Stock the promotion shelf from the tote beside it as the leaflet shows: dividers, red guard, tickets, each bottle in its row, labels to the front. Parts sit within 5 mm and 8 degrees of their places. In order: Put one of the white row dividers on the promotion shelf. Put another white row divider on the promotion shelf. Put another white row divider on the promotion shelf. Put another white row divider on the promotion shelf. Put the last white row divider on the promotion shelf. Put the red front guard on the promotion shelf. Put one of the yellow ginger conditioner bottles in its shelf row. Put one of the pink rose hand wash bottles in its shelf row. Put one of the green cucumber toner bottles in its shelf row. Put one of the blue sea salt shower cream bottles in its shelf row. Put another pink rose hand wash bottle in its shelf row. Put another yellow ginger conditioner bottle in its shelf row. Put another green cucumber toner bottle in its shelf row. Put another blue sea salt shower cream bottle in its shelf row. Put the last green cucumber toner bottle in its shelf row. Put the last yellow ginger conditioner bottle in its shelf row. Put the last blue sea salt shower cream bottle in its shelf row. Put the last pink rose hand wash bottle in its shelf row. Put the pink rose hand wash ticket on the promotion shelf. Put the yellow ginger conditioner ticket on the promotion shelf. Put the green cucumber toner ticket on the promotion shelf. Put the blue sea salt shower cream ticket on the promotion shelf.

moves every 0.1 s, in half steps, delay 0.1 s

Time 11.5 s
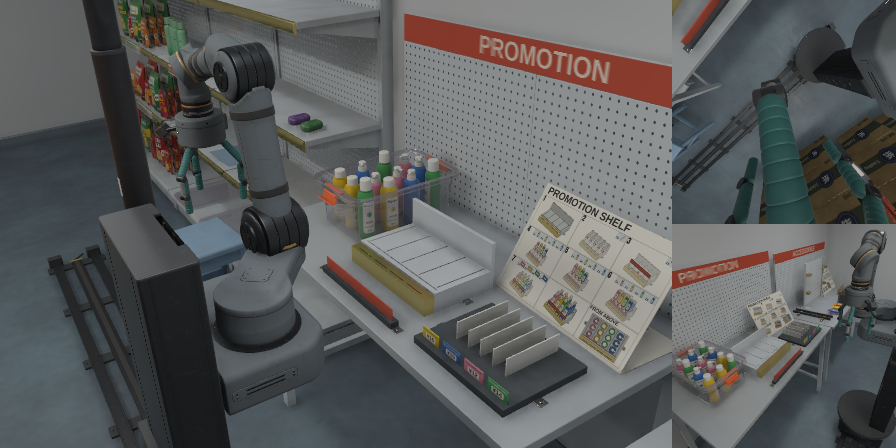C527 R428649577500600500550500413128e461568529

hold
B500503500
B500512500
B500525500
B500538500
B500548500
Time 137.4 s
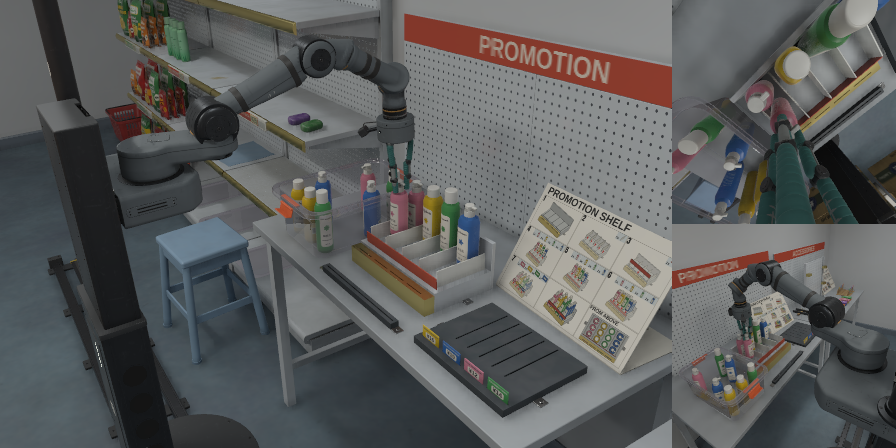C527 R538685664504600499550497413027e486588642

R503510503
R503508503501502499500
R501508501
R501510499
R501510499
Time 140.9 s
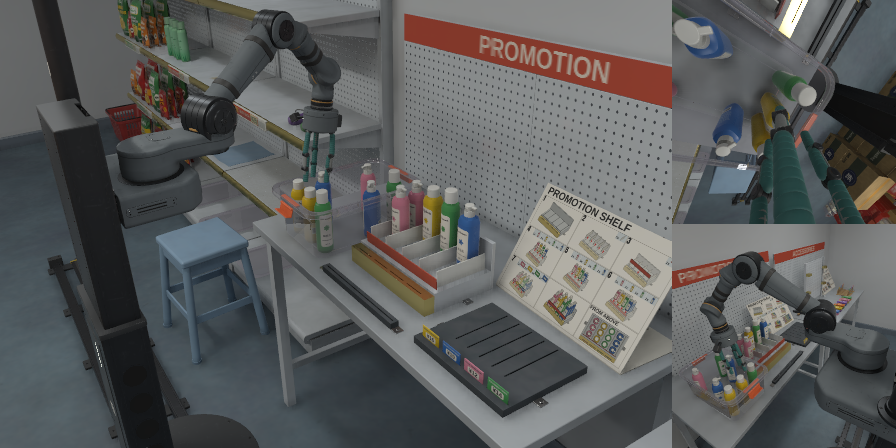C527 R477686693485598486519489402055e460575669

R490502504
hold
hold
R497512497
R493526496500500500497
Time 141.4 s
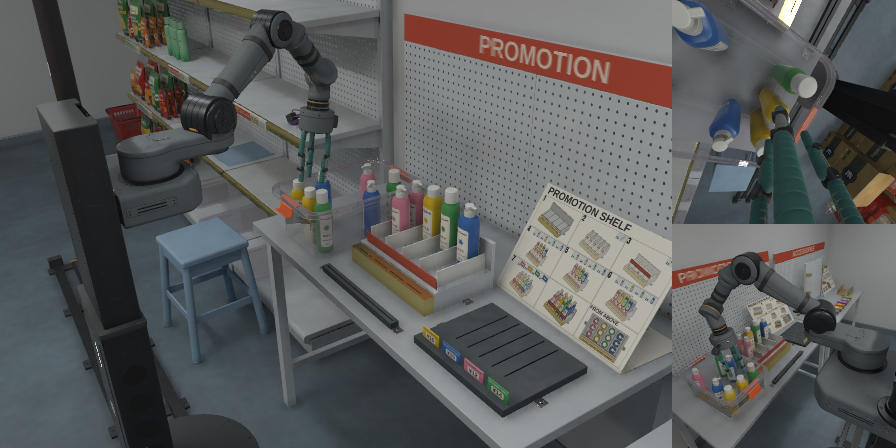C527 R476687693484598486519489402055e460576670

R493538496
R496540496500500500497
R496534496
R497526497
R499516499
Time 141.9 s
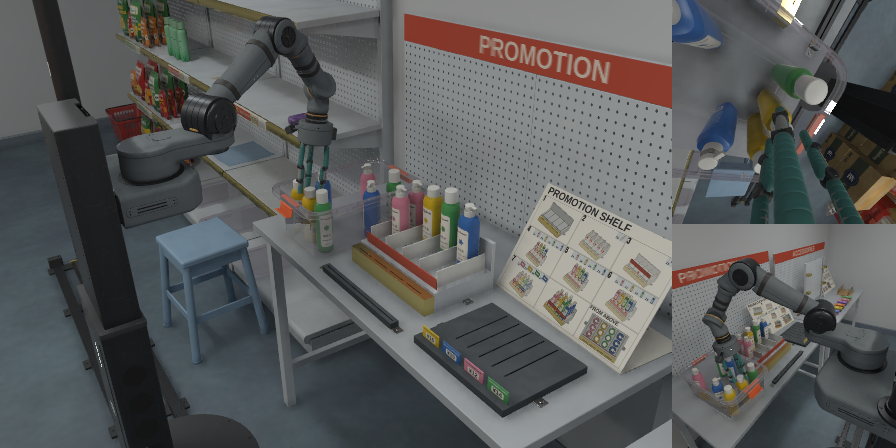C527 R474697692484598486519489402051e461581673

hold
hold
hold
R500500500500500500460
R500502500500500500460
R500502500500500500460
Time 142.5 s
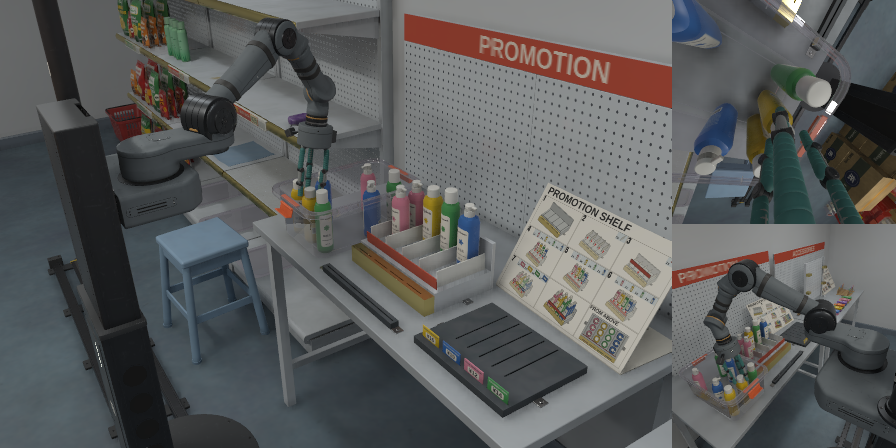C527 R474698692484598486519489402047e462581673

R500500500500500500460
R500500500500500500461
hold
hold
hold
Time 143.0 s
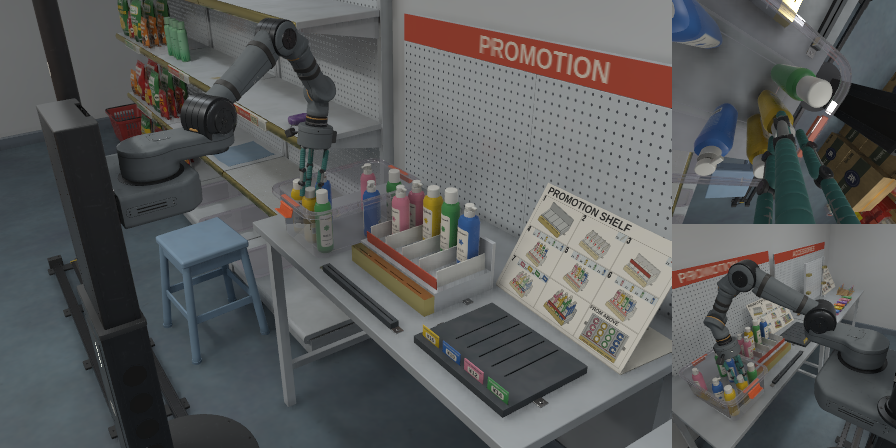C527 R474698692484598486519489402037e462581673

R500480500
R500456500
R501428499
R500408497499498501500
R503394497499492501500
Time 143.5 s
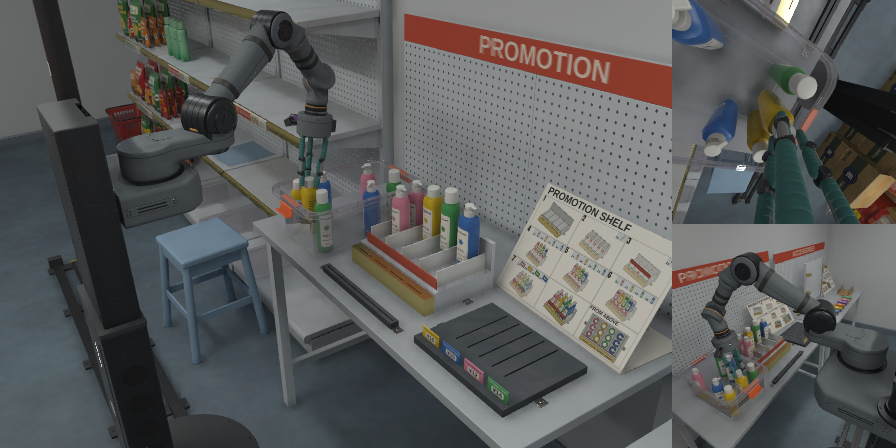C527 R475684692484598486519489402036e458573668

R503390497500484500500
R503390497500474500500
R506390494497466500500
R513392490497458500500
R524402481499452501500
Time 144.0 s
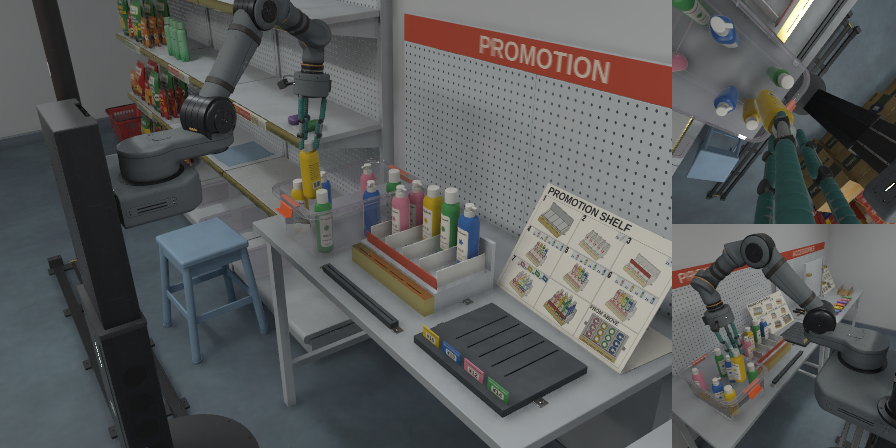C527 R477652690489598482548489413036e450561661

R549432458499450501500
R574466438500452500500
R587490428500452500500
R590500428499452499500
R585512430499452499500
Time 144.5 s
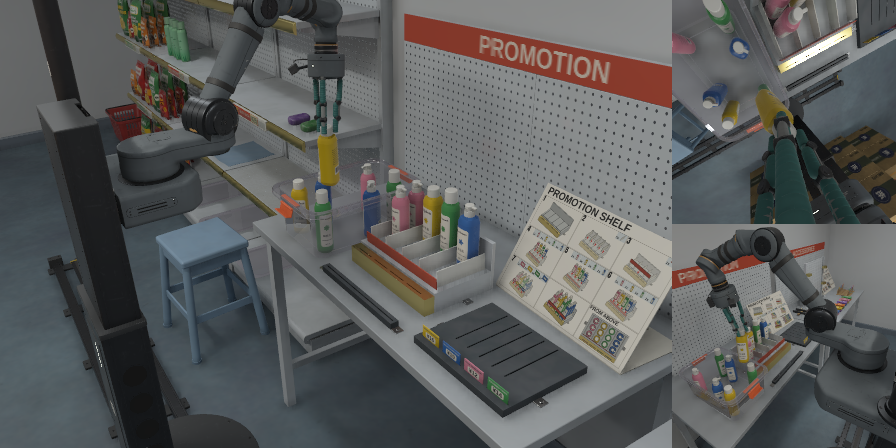C527 R495646675497598479579490439036e455559652

R583520433499452499500
R581530431499452499500
R580536433501452499500
R580538435501452499500
R578538437500452500500
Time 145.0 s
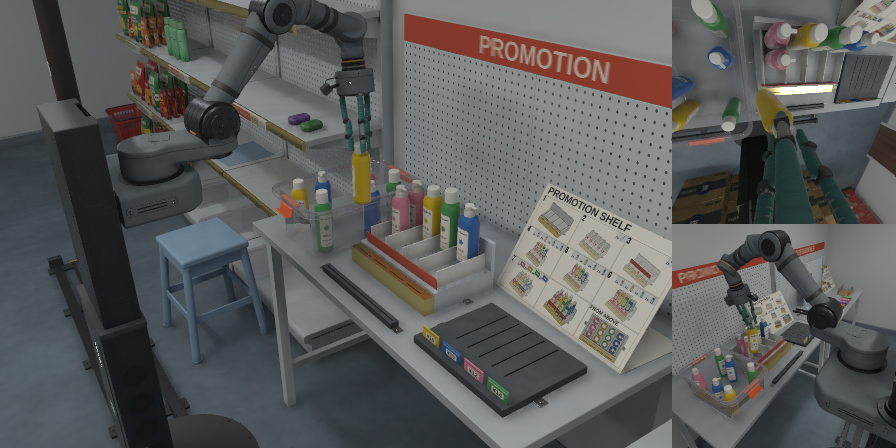C527 R517654656507598480597489480036e465562641

R581538440499452499500
R584540445500454497500
R590540465501462499500
R593542485501468499500
R582548502500478497500
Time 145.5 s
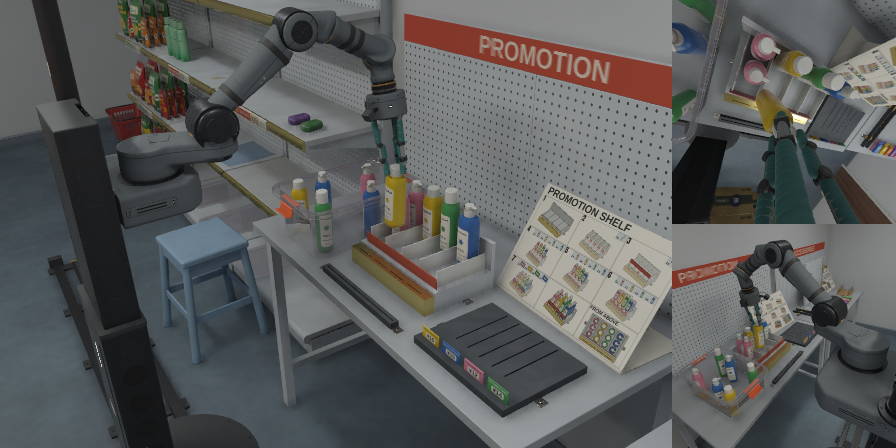C527 R540666644513598484598490519036e480574635

R560552511499488496500
R533548510500496497500
R510536507
R500518503
hold
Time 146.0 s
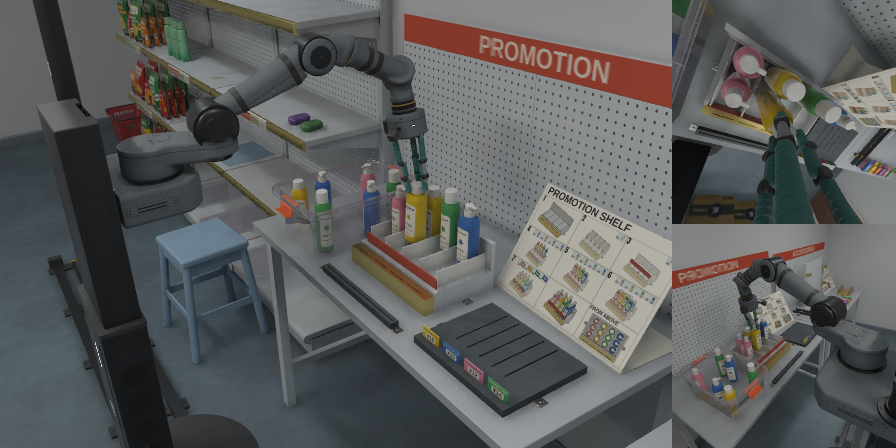C527 R549678645515598484596489524036e486585637

hold
hold
hold
R499506504497502497500
R499516510493502496500
R499524513493502496500
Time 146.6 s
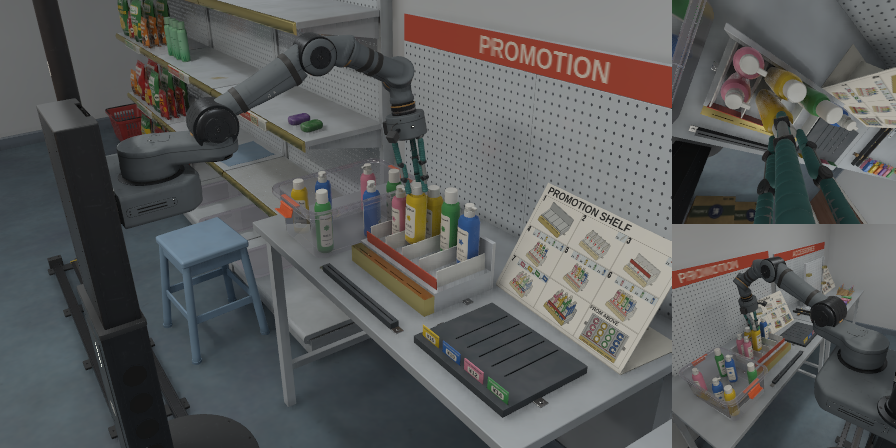C527 R549679646516597483597488523036e486586639

R502524510496502499500
R500522503
R501516499
R501508499
hold
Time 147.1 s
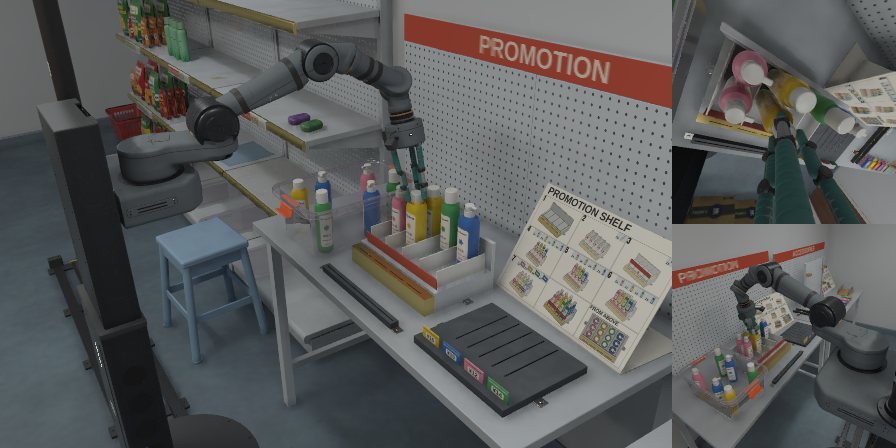C527 R549684648517597480597488523036e487590641

hold
R500498500
hold
hold
hold
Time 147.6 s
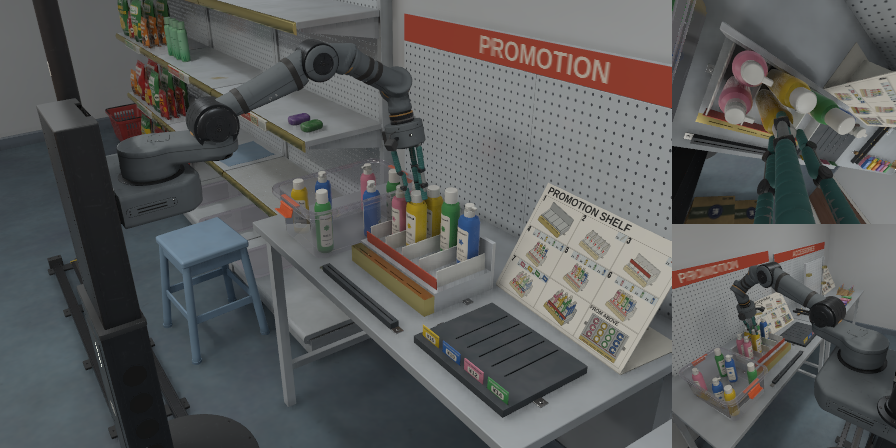C527 R549685648517597480597488523036e487590641

R500500500500500500515
hold
hold
hold
hold
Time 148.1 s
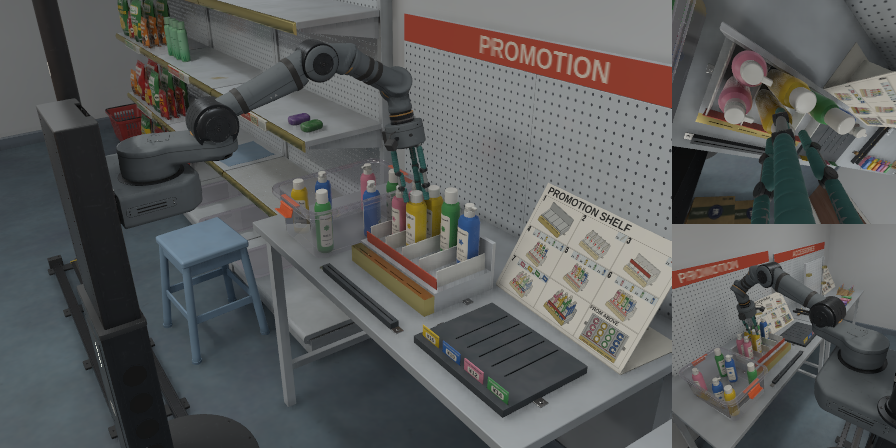C527 R549684648517597480597488523051e487590641

hold
R500494500
R499476504
R497462520501502499503
R491460552504504499500
R484472585511506497505
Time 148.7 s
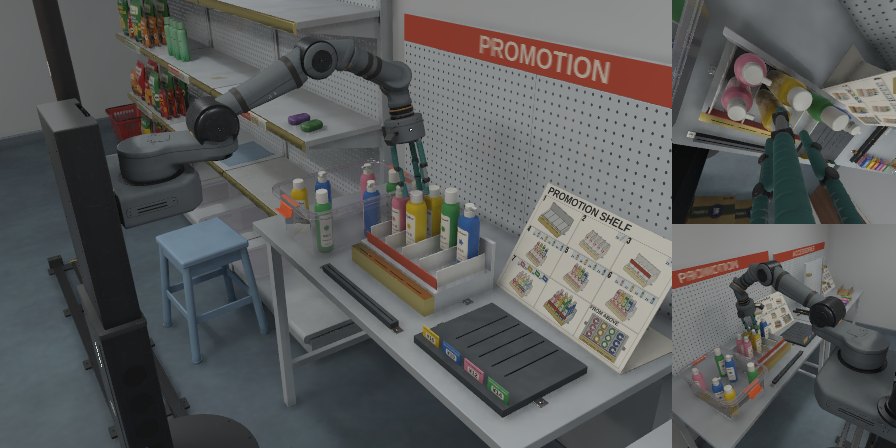C527 R549679651517597481597487522052e485587643

R481488608523514494500
R482498613534520494500
R482500616541522495500
R483498615542522497500
R482498619541522498500
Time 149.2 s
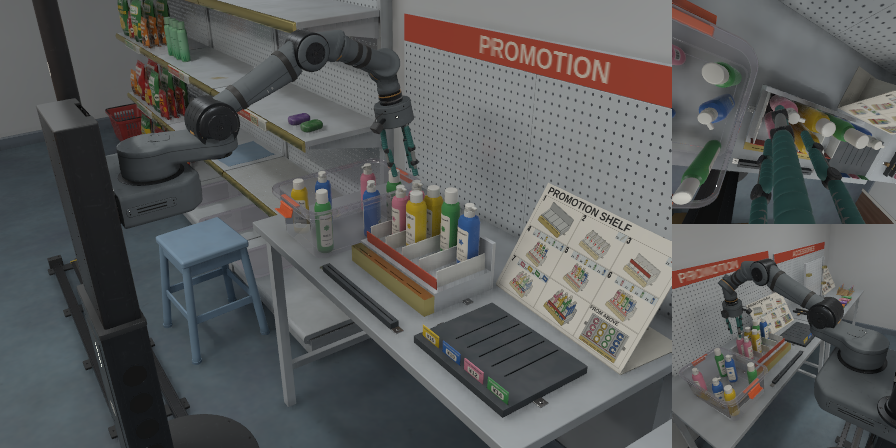C527 R544676680520598504598479502056e480584649

R483502615538520498500
R483512606534516500500
R487520582524512501500
R494528550514506500500
R499530521
